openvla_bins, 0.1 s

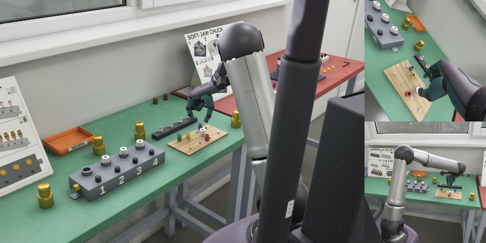R 57 -13 1289, -2 90 44, -95 -16 28, 18, tips 15 23 124, 16 70 125, 6 44 74, -10 40 66, -22 39 59. Base. Camera 644, 2 -90 -44

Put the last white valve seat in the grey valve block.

129 129 129 128 128 128 49 128 128 128 128 128 128 128 128 128 128 128 128 128 128 128 128 128 128
